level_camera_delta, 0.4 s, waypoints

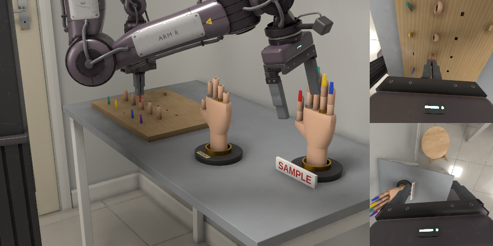R 213 321 1010, 24 97 -1, -65 16 -74, 110. L -163 514 1752, 0 100 0, 85 1 53, 3. Base. Camera 1346, -1 34 94, 100 2 0

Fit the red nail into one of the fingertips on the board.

R500500500 L500504501500500500497 B500500500
